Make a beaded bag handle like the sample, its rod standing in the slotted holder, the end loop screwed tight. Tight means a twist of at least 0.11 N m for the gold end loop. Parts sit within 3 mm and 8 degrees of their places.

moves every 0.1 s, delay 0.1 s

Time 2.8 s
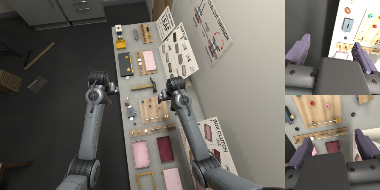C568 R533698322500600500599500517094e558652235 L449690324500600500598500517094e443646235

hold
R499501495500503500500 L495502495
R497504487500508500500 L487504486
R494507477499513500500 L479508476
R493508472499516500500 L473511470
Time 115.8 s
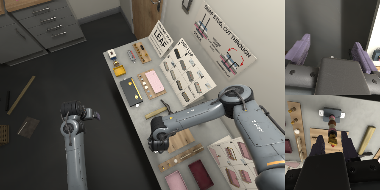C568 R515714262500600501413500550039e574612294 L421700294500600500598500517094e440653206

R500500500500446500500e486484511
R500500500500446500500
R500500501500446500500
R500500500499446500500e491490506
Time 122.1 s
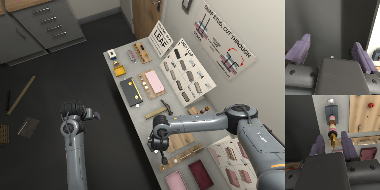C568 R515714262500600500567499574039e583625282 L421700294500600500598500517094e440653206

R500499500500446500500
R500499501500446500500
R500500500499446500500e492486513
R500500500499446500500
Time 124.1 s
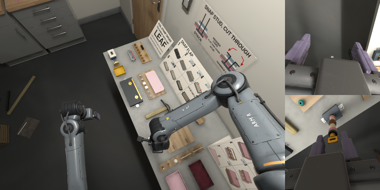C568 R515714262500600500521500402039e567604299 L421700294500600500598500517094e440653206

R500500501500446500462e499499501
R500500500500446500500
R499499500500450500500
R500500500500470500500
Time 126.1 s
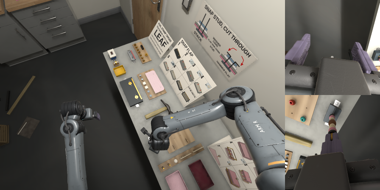C568 R515713262500600500435500424004e579617289 L421700294500600500598500517094e440653206

R500500500500554500500
R500500500500554500500
R499500500500554500500
R500500500500554500500
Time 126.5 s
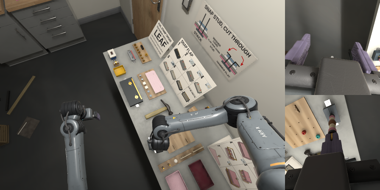C568 R515713262500600500400500508004e583623283 L421700294500600500598500517094e440653206

R500500500500554500500
R500500500500553500500e501502497
R499500500500554500500e499498502
R499500500500554500500e499499501
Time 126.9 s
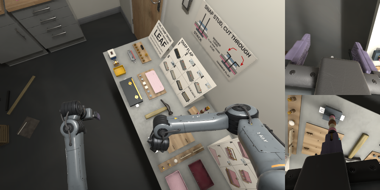C568 R515714262500600500439500579004e584626281 L421700294500600500598500517094e440653206

R500500499500554500500e500501499
R500500500500554500500e501500500
R500500500500554500500e500499502
R500500500500554500500e500500500
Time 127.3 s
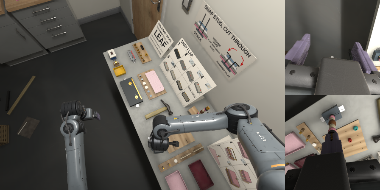C568 R515714262500600500508500600004e584626281 L421700294500600500598500517094e440653206

R500500500500554500500e500498502
R500500500500554500500e501501499
R500500500500554500500
R500500500500555500500
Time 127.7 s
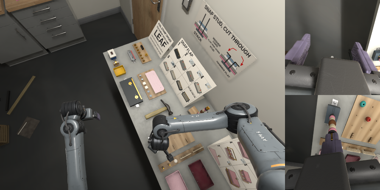C568 R515714262501600500585500552004e584627279 L421700294500600500598500517094e440653206

R500500500500550500535e505509489
R500500500500531500500
hold
hold
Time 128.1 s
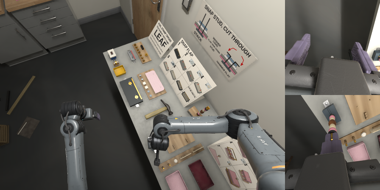C568 R515714262501600500600500507012e585630276 L421700294500600500598500517094e440653206

hold
hold
hold
hold
R500499500500477500500
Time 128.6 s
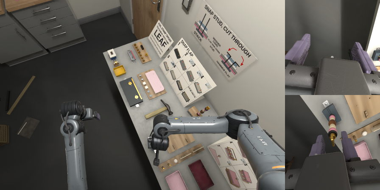C568 R515714262500600500600500507039e585630276 L421700294500600500598500517094e440653206

R500499500500454500500
R499500500500447500500e496488514
R500500500500446500500
R500500501500446500500
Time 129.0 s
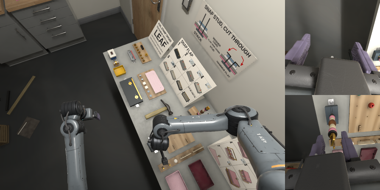C568 R515714262501600500574499567039e583625281 L421700294500600500598500517094e440653206

R500500500500446500500
R500500500500446500500e493487514
R500500500499446500500
R500500500499446500500
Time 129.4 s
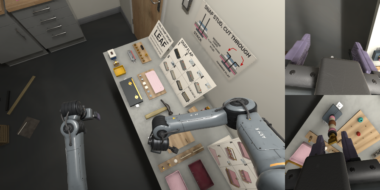C568 R515714262500600500500500600039e580620287 L421700294500600500598500517094e440653206

R500500499500446500500e490486513
R500500500500446500500
R500499500500446500500
R500500500500446500500e488485512
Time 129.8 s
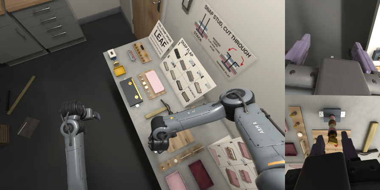C568 R515714262500600500426500567039e576614292 L421700294500600500598500517094e440653206

R500500500500446500500
R500500501500446500500
R500500499500446500500e485484511
R500500500500446500500
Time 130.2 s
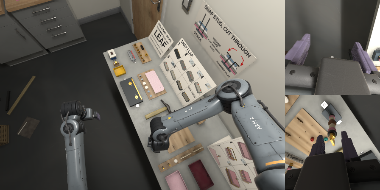C568 R515714262500600501402500479039e569607297 L421700294500600500598500517094e440653206

R500499500499446500500e492491505
R500499500499446500500e497496502
R500500500500446500500e499498501
R500500500500446500500e502501499
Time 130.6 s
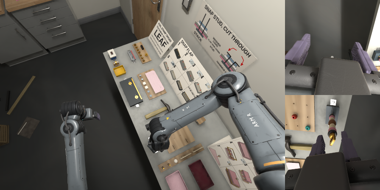C568 R515713262500600500442500419039e567604299 L421700294500600500598500517094e440653206

R500500500500446500500e501500500
R500500500500447500500e499499501
R500500500500446500500e501501500
R500500500500446500500e499499501
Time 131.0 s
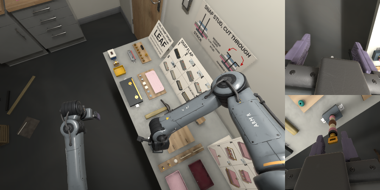C568 R515714262500600500521500402039e567604299 L421700294500600500598500517094e440653206

R500500500500446500462e498498501
R499500500500446500500
R500500500500450500500
R500500500500469500500
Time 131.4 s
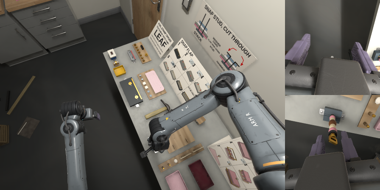C568 R514714262500600500586500449027e563601300 L421700294500600500598500517094e440653206

R500500500499490500500
hold
R500500500500500500500
hold
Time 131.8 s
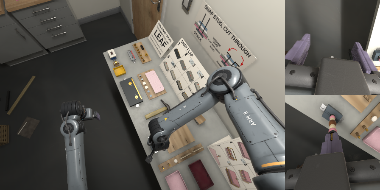C568 R515714262500600500594500466004e562600301 L421700294500600500598500517094e440653206

hold
R500500500500523500500
R500500500500547500500
R500500500500554500500
R500500500500554500500
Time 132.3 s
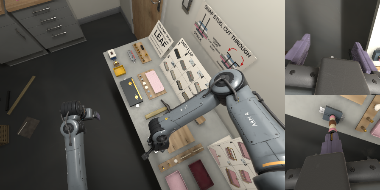C568 R515714262500600500569500427004e568605298 L421700294500600500598500517094e440653206

R500500500500554500500
R500500500500554501500
R500500500500554501500
R499500500500554500500
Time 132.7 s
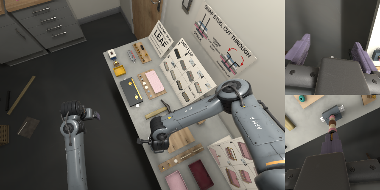C568 R515714262500600500492500400004e575612293 L421700294500600500598500517094e440653206

R499500500500554500500
R500500500500554500500
R500500500501554501500
R500500500501554500500
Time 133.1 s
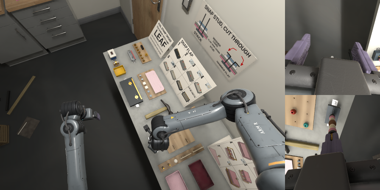C568 R515714262500600500421500439004e580619288 L421700294500600500598500517094e440653206

R499500500500554500500
R499500500500554500500
R500500500500554500500e506510489
R500500500500553500500
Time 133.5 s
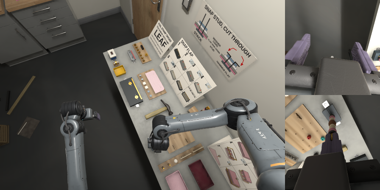C568 R515714262500600500402500518004e583624282 L421700294500600500598500517094e440653206

R500500500500554500500e502503496
R500500500500554500500
R500499501500554500500e500500500
R500500500500554500500e499499502
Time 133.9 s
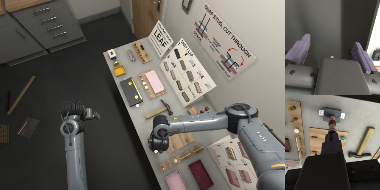C568 R515714262500600500447500585004e584626280 L421700294500600500598500517094e440653206

R500500500500554500500e499499502
R500500500500554500500e498498503
R500499500500554500500e499500500
R500499500500554500500e500500499
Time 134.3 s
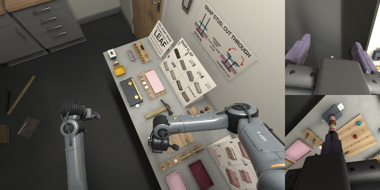C568 R515714262500600500528500596004e584626281 L421700294500600500598500517094e440653206

R500500500500554500500e500501498
R500500500500554500500
R500500500500555500500e504510489
R500500499500550500535
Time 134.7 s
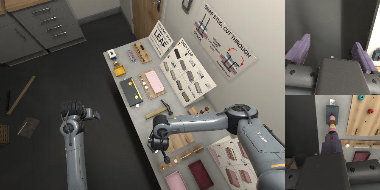C568 R515714262500600500590500543004e585628278 L421700294500600500598500517094e440653206

R500500500500531500500
hold
hold
hold
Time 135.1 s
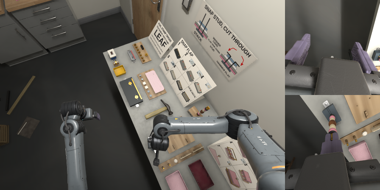C568 R515714262500600500600500507015e585630276 L421700294500600500598500517094e440653206

hold
hold
hold
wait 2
R500500500500477500500
